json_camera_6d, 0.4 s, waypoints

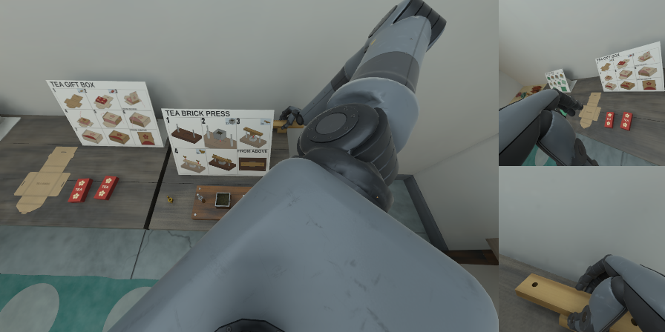R 173 -224 858, -47 42 78, 0 -88 47, 35, tips 16 18 123, 25 69 125, 6 70 125, -15 72 121. L -541 43 204, 0 47 88, 72 61 -33, 96, tips 17 13 122, 29 -106 123, 6 -107 125, -18 -107 121. Base. Head -46 62. Camera 711, 0 -47 -88
{"right": {"position": [0.173, -0.224, 0.858], "rotation": [-0.882, -0.227, -0.414, 0.004, -0.881, 0.474], "gripper": 0.035, "thumb": [0.016, 0.018, 0.123], "index": [0.025, 0.069, 0.125], "middle": [0.006, 0.070, 0.125], "ring": [-0.015, 0.072, 0.121]}, "left": {"position": [-0.541, 0.043, 0.204], "rotation": [0.691, -0.638, 0.339, 0.722, 0.610, -0.325], "gripper": 0.096, "thumb": [0.017, 0.013, 0.122], "index": [0.029, -0.106, 0.123], "middle": [0.006, -0.107, 0.125], "ring": [-0.018, -0.107, 0.121]}, "base": [0.000, 0.000, 0.000], "head": [-0.808, 1.081]}

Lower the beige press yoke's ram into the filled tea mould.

{"right": {"position": [0.183, -0.242, 0.795], "rotation": [-0.850, -0.025, -0.526, -0.258, -0.851, 0.457], "gripper": 0.020, "thumb": [0.019, 0.047, 0.116], "index": [0.024, 0.050, 0.120], "middle": [0.006, 0.060, 0.122], "ring": [-0.015, 0.070, 0.121]}, "left": {"position": [-0.541, 0.044, 0.203], "rotation": [0.691, -0.638, 0.339, 0.722, 0.611, -0.324], "gripper": 0.096, "thumb": [0.017, 0.013, 0.122], "index": [0.029, -0.106, 0.123], "middle": [0.006, -0.107, 0.125], "ring": [-0.018, -0.107, 0.121]}, "base": [0.000, 0.000, 0.000], "head": [-0.805, 1.080]}
